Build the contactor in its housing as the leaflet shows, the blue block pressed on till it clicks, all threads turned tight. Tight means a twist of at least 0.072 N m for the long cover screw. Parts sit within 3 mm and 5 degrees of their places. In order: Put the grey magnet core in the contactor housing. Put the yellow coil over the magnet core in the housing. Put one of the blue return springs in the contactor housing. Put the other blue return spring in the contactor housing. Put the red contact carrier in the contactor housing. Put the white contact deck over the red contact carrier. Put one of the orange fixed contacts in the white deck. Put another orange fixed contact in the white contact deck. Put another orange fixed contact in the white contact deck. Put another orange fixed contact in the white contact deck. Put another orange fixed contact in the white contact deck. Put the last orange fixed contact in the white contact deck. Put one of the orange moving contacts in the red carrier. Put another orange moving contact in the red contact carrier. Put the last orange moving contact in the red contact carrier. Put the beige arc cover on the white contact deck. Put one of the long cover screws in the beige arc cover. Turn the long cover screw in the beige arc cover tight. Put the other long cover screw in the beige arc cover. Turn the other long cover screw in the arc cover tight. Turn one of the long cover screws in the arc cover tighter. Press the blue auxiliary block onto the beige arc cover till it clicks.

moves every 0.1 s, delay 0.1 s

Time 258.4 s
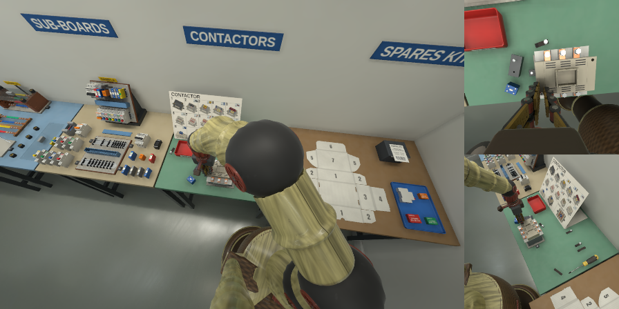C562 R472695335500600500595500469009e515550277

R503501496500565500500
R502501495500565500500
R501501495500564500500
R501501495501564500500
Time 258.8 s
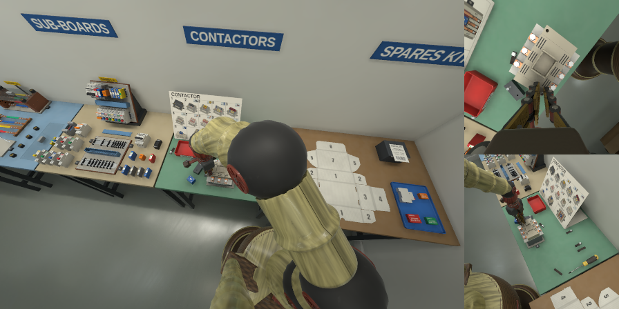C562 R473695334500600500537500407009e516549277

R500501495501564500500
R499501495500560500500
R499501496500540501500
hold
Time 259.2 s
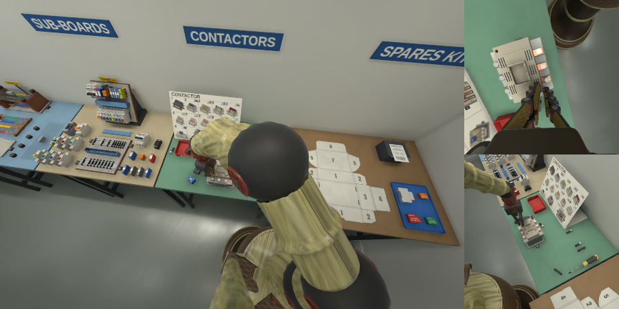C561 R473695333500600501462501407009e516549276

R500501498500504500500
hold
hold
hold
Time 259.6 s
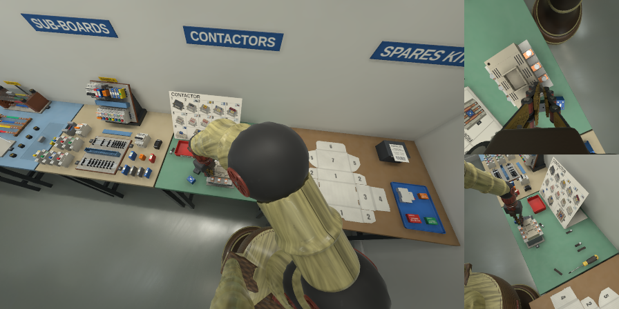C562 R473695333500600501440501420009e516548276

R500501499500500500507
hold
hold
hold
hold
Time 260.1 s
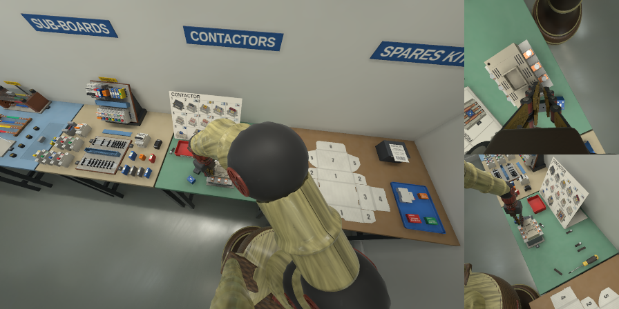C562 R473695333500600501441501420014e516549276

hold
R501499499500487500500
R502497500500463500500
R502496501500444500500
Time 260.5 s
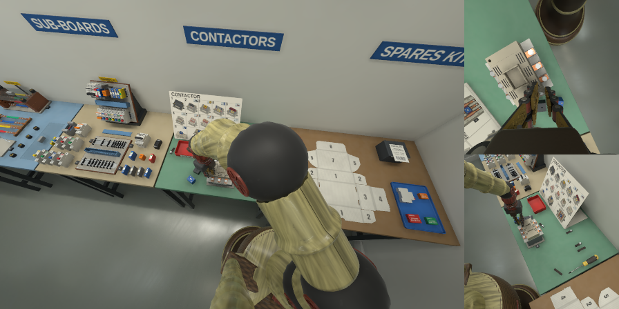C562 R473695333500600501450501413016e516549276

R502497502500437500500
R501497502500437500500
R500498502500437500500
R498498502500437500500
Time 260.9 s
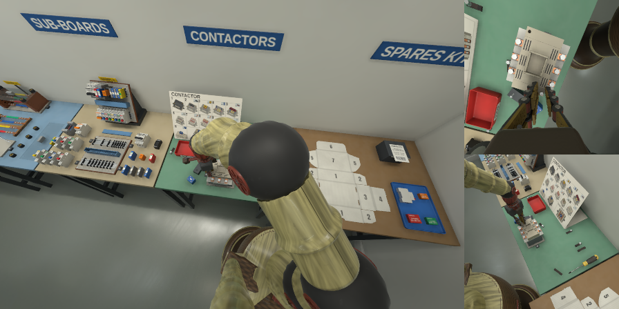C562 R474695334500600501533501405016e516548276

R498498502500436500500
R498498501500436500500
R497498500500437500500
R497499499500437500500
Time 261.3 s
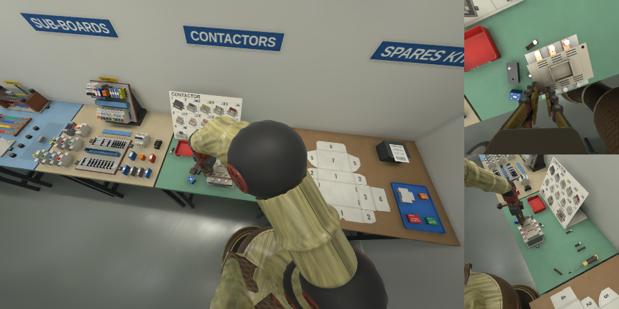C562 R473695335500600500594500465016e516549276

R496499499500437500500
R497498498500436500500
R497498497500436500500
R498498496500436500500
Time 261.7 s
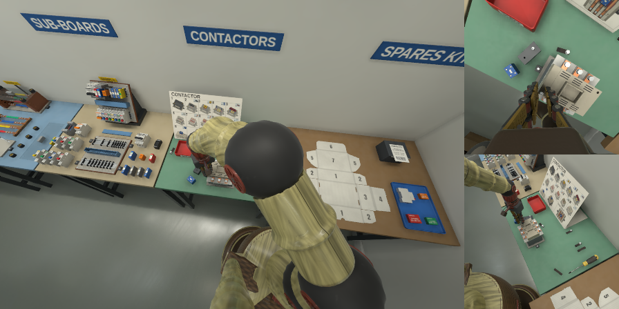C562 R471695335500600500587500549016e515549277

R498498496500437500500
R499498496500437500500
R500498495500437500500
R501499495500437500500
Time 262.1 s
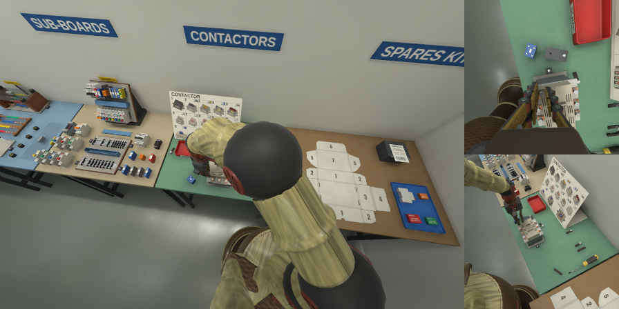C562 R470695334500600500529500596016e514549276

R501498495500436501500
R502498496500436500500
R503498496500437500500
R503499496500437500500
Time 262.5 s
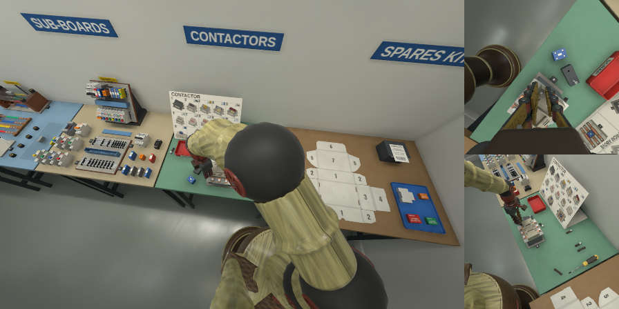C562 R471695332500600501436500576016e515549275

R504499497500437500500
R504499497500436500500
R504499498500436500500
R504499499500450500492
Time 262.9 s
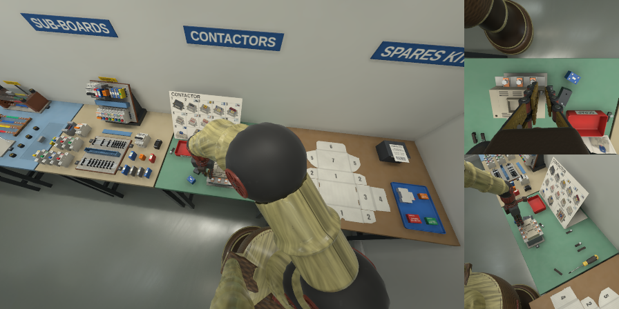C562 R472695332500600500400500499016e515548275

R502499499500473500500
hold
hold
hold
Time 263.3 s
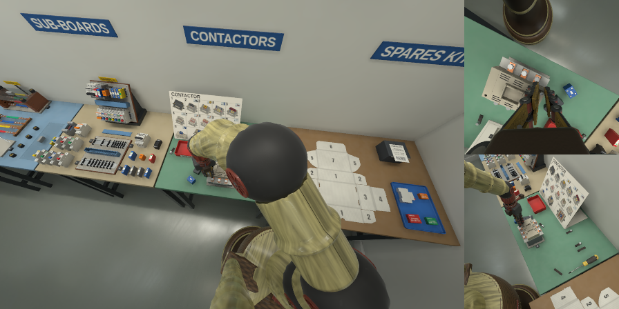C562 R473695332500600500406500465012e515548275

hold
hold
R500498499500500501497
R500498498500513501500
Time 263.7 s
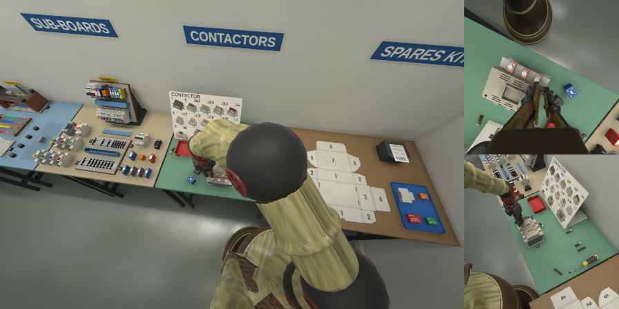C562 R473695332500600500406500465009e515548275

R498498498501536500500
R497497499500555500500
R497498499500563500500
R497498500500564500500
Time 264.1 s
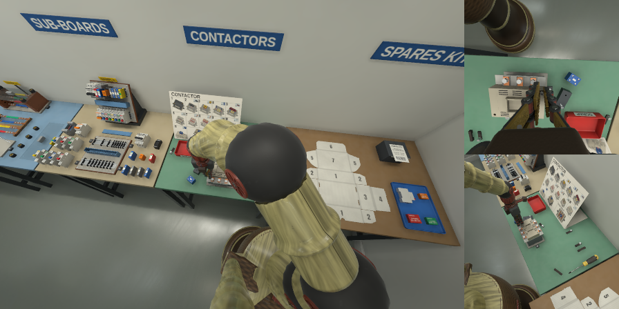C562 R472695332500600500401500517008e515548275

R497498501500563500500
R498498501500563501500
R498498502501564501500
R499497502501564500500
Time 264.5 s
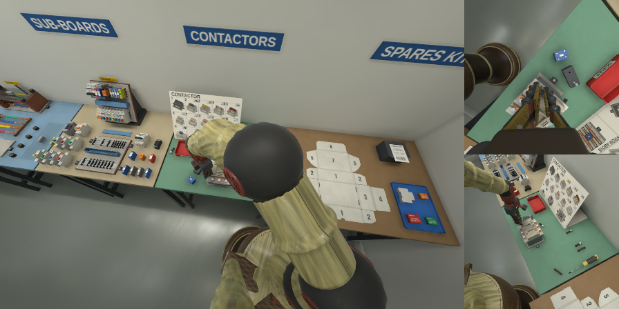C562 R471695332500600500450500587008e515549276

R500498503500563500500
R501497503500563500500
R502497502500564500500
R502497502501564500500
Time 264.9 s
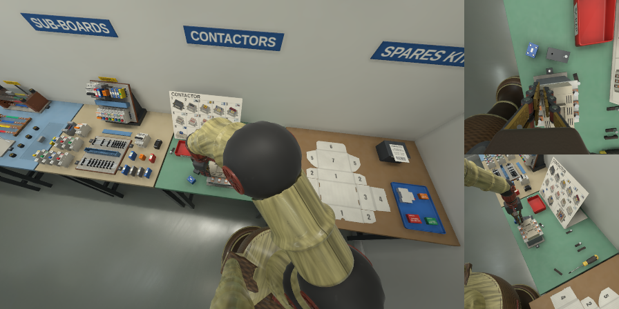C562 R471695334500600500524500597008e514549276

R503497501501563500500
R504497501501563500500
R504497500500564500500
R504497499500564500500
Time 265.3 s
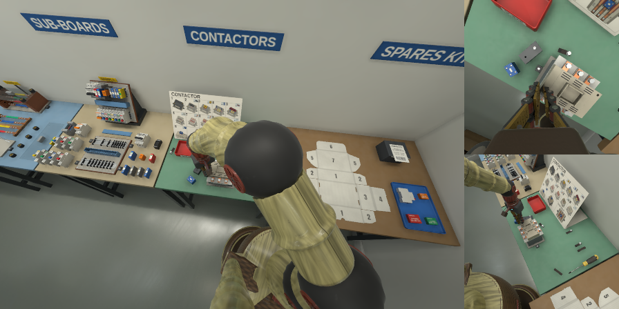C562 R472695335500600500594500533008e515549277

R504497498500563500500
R504497498501563500500
R504497497501563500500
R503497496500564500500
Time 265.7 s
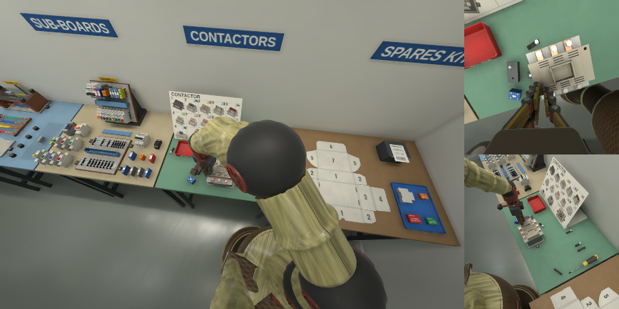C562 R473695335500600500591501458008e516549276

R503497496500564500500
R502497495500564500500
R501497495500563500500
R500497495500563500500
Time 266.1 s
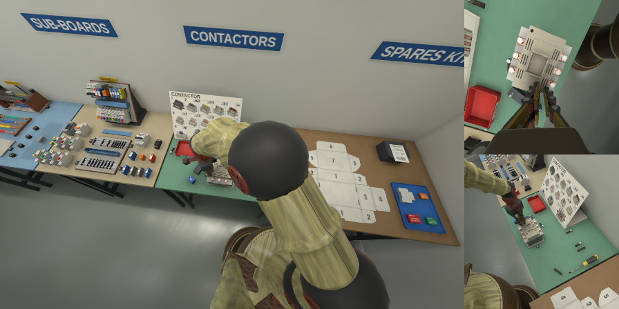C562 R474695334500600501526501403008e516549276

R499497495500563500500
R499497496500550500500
R500497497500527501500
hold
